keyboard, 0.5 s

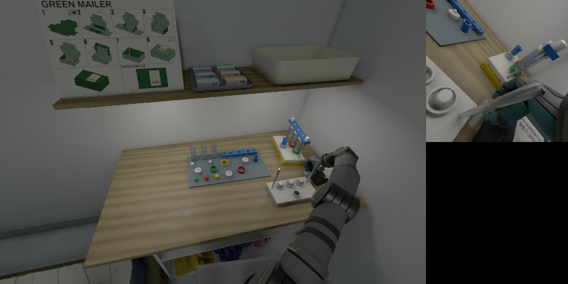R 499 658 553, 1 100 -7, -18 7 98, 31, tips 13 17 105, 18 61 105, 3 61 105. Base. Camera 709, 0 64 77, 100 0 0

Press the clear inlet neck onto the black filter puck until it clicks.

> d1 f5 x18 thumb -1 6 0 index 0 -8 0 middle 0 -7 0
